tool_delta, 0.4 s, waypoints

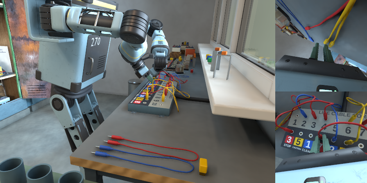R 95 290 1018, 64 77 9, 13 0 -99, 11. L 141 312 1332, 0 55 83, -80 50 -33, 17. Base. Camera 347, 1 32 95, 100 -2 0

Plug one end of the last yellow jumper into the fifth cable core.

R500501499500500500489 L504506503500500500500 B500500500
